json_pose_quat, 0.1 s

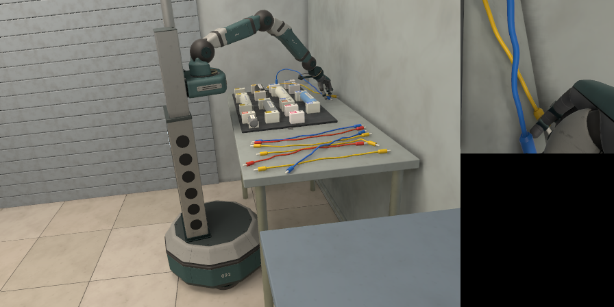R 757 141 822, 15 -24 -96, 85 53 0, 13, tips 15 27 125, 15 67 125, 6 43 74. Base. Camera -169 -1700 1371, 16 91 -39, 97 -22 -10
{"arm": {"position": [0.757, 0.141, 0.822], "rotation": [0.125, 0.479, 0.866, -0.069], "gripper": 0.013, "thumb": [0.015, 0.027, 0.125], "index": [0.015, 0.067, 0.125], "middle": [0.006, 0.043, 0.074]}, "base": [0.000, 0.000, 0.000]}

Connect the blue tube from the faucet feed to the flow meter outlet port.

{"arm": {"position": [0.756, 0.141, 0.821], "rotation": [0.125, 0.479, 0.866, -0.068], "gripper": 0.011, "thumb": [0.015, 0.030, 0.125], "index": [0.015, 0.064, 0.125]}}
